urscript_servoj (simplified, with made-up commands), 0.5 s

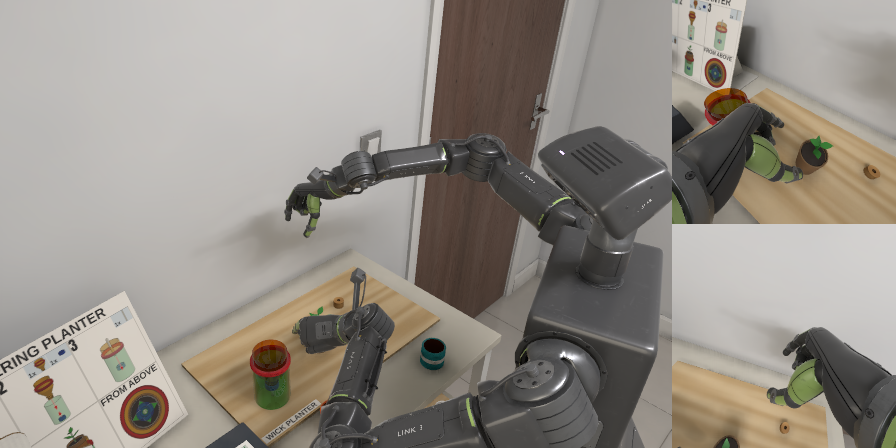R joints 103 35 -99 83 -118 62 -94, 666 -160 291, 22 25 -94, 91 -39 11, 39, tips 15 9 124, 15 84 126, 6 43 74, -10 40 66, -21 39 60. L joints 56 22 -77 105 9 -77 129, 540 -24 122, 36 -57 -73, -84 -55 2, 50, tips 15 -4 126, 15 -94 127, 6 -44 72, -10 -40 63, -21 -40 57. Torso joints 458. Base. Camera 58 805 982, 40 -76 -52, -88 -47 1
right: servoj([1.8048, 0.6041, -1.7279, 1.4465, -2.0633, 1.0840, -1.6374])
right: rq_move(151)
right: set_thumb([0.015, 0.009, 0.124])
right: set_index([0.015, 0.084, 0.126])
right: set_middle([0.006, 0.043, 0.074])
right: set_ring([-0.010, 0.040, 0.066])
right: set_little([-0.021, 0.039, 0.060])
left: servoj([0.9793, 0.3903, -1.3394, 1.8401, 0.1653, -1.3444, 2.2494])
left: rq_move(122)
left: set_thumb([0.015, -0.004, 0.126])
left: set_index([0.015, -0.094, 0.127])
left: set_middle([0.006, -0.044, 0.072])
left: set_ring([-0.010, -0.040, 0.063])
left: set_little([-0.021, -0.040, 0.057])
set_torso([0.458])
set_base([0.000, 0.000, 0.0000])

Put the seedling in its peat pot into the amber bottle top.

right: servoj([1.8046, 0.6027, -1.7287, 1.4467, -2.0640, 1.0842, -1.6382])
right: rq_move(150)
right: set_thumb([0.015, 0.009, 0.125])
left: servoj([0.9505, 0.3629, -1.3576, 1.7703, 0.1369, -1.2606, 2.2327])
left: rq_move(102)
left: set_thumb([0.015, 0.002, 0.125])
left: set_index([0.015, -0.097, 0.125])
left: set_middle([0.006, -0.044, 0.074])
left: set_ring([-0.010, -0.040, 0.066])
left: set_little([-0.021, -0.040, 0.060])
set_base([0.000, 0.000, 0.0001])
